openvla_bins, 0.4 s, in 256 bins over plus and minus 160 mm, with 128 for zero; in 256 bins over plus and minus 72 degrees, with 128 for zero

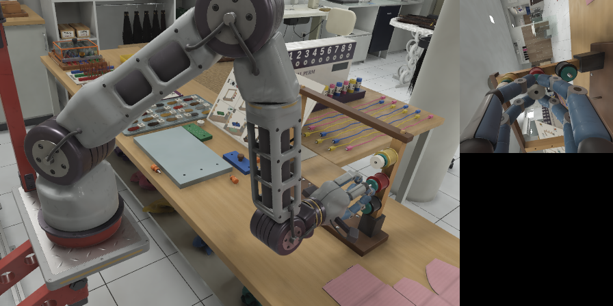R 289 81 818, 80 -23 55, -20 77 61, 1, tips 19 -8 145, 18 9 145, -18 10 146, -18 -10 146. Base. Camera 648, 8 -86 -51

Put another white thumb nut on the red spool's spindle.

139 125 135 128 128 128 0 128 128 128 128 128 128 128 128 128 128 128 128 128 128 128
